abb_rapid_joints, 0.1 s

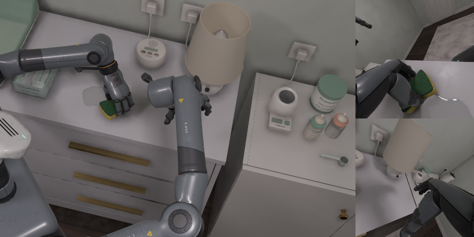R joints 99 42 -69 81 -108 82 -119, 604 34 207, 0 0 -100, 100 0 0, 96, tips 17 -13 122, 29 106 124, 6 107 125, -18 107 121. L joints 21 68 -13 112 103 -80 -51, 498 264 21, 1 -1 -100, -10 100 -1, 41, tips 17 -17 124, 26 -74 125, 6 -74 125, -15 -71 122. Torso joints 579. Camera 36 -552 1410, 37 40 -84, 83 -54 11
T_ROB_R: MoveAbsJ [99.4,42.1,-69.4,81.0,-108.1,82.1,-119.3], vmax, fine, tool0;
T_ROB_R: g_MoveTo 96.0;
T_ROB_R: Set_thumb [16.8,-12.7,121.9];
T_ROB_R: Set_index [29.1,105.9,123.5];
T_ROB_R: Set_middle [5.6,107.0,124.6];
T_ROB_R: Set_ring [-18.0,106.8,121.1];
T_ROB_L: MoveAbsJ [20.9,68.3,-13.5,111.7,103.3,-79.8,-51.3], vmax, fine, tool0;
T_ROB_L: g_MoveTo 40.7;
T_ROB_L: Set_thumb [17.0,-16.7,124.1];
T_ROB_L: Set_index [26.0,-74.2,125.1];
T_ROB_L: Set_middle [5.6,-73.8,124.8];
T_ROB_L: Set_ring [-14.7,-70.6,121.7];
Set_torso [578.6];

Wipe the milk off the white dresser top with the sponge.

T_ROB_R: MoveAbsJ [99.6,41.7,-69.5,80.5,-108.1,82.2,-119.4], vmax, fine, tool0;
T_ROB_L: MoveAbsJ [18.8,69.3,-11.7,109.8,104.6,-80.7,-54.5], vmax, fine, tool0;
T_ROB_L: g_MoveTo 25.5;
T_ROB_L: Set_thumb [16.5,-24.1,123.8];
T_ROB_L: Set_index [25.9,-70.4,124.6];
T_ROB_L: Set_middle [5.6,-72.0,124.5];
T_ROB_L: Set_ring [-14.6,-68.2,121.3];
